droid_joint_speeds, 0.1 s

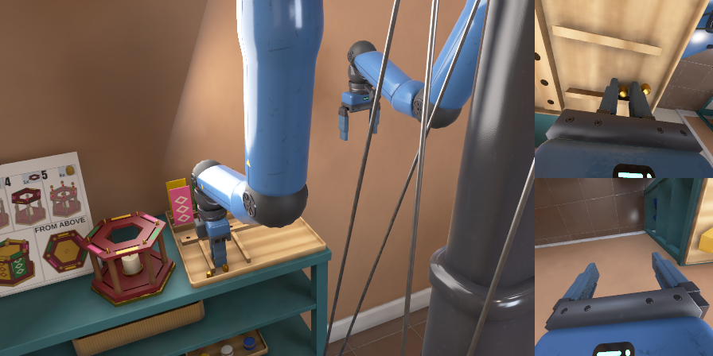R joints 6 20 87 0 -107 -6, 553 -263 1004, 0 0 -100, 0 100 0, 94. L joints 4 -1 81 0 -80 83, 420 238 820, 0 0 -100, -100 6 0, 23. Torso joints 832. Base. Camera -410 458 1450, 82 -36 -44, -42 -91 -5

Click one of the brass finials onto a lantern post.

[0.00, 0.00, 0.00, 0.00, 0.00, 0.00, 0.00, 0.00, 0.00, 0.00, 0.00, 0.00, 0.00, 1.00, 0.000, 0.000, 0.000, 0.00]
